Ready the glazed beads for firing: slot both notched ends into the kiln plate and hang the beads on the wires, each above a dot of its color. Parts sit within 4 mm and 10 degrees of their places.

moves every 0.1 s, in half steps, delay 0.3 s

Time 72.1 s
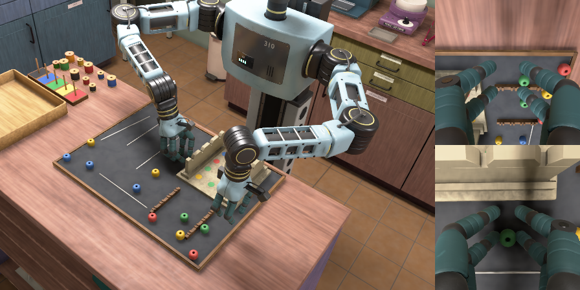C542 R488729491530593477439500421016t518484631i519516631m481518631r481482631e438665571 L522712425500600500439500421026t519521631i519479631m481479631r481521631e593663453

hold
Rt500492500i500508500m500500498r500500498
Rm500501498r500499498
Rm500502498r500498498
Rm500503499r500498499
R501492502t500499500m500503500r500497500
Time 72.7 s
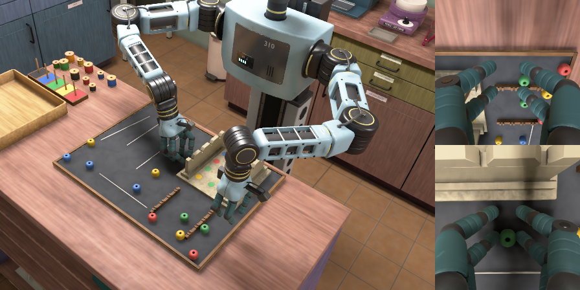C542 R488729491530593477439500421026t518478631i519521631m481519630r481481630e438665571 L522712425500600500439500421026t519521631i519479631m481479631r481521631e593663453

R501486502m500504502r500496502
R501474502r500496502
R502468501m500503501
R502468501
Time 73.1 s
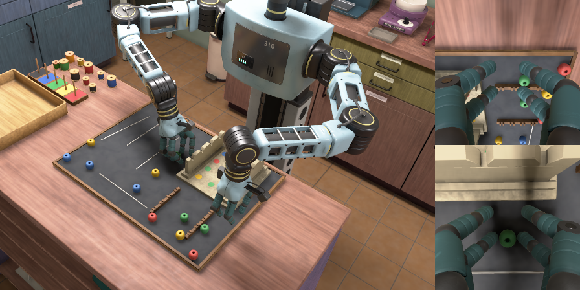C542 R488728491530593477439500421032t518476631i519524631m481522630r481478630e438664571 L522712425500600500439500421026t519521631i519479631m481479631r481521631e593663453

R501474502m500501500
R501484502
hold
hold
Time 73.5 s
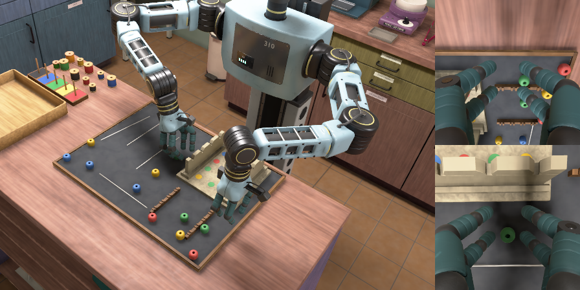C542 R488723490530593477439500421032t518476631i519524631m481524631r481476631e438662572 L522712425500600500439500421026t519521631i519479631m481479631r481521631e593663453

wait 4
R502500501
hold
hold
R501500502
hold
